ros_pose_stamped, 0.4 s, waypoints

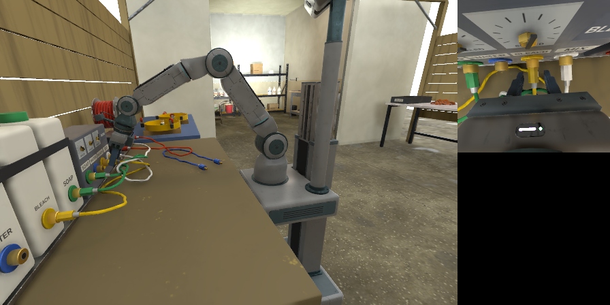R 692 -28 82, 42 -2 -91, 1 -100 2, 42. Base. Camera 410 800 350, -19 -93 -32, -98 21 -3
pose: {position: {x: 0.6924, y: -0.0281, z: 0.0816}, orientation: {x: 0.976, y: 0.007, z: 0.217, w: 0.010}}
gripper: {position: 0.0422}
base: {forward: 0.0000, left: 0.0000, turn_left: 0.000}

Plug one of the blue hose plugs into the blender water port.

pose: {position: {x: 0.6531, y: -0.0280, z: 0.1249}, orientation: {x: 0.973, y: 0.070, z: 0.220, w: -0.005}}
base: {forward: 0.0001, left: 0.0000, turn_left: 0.000}
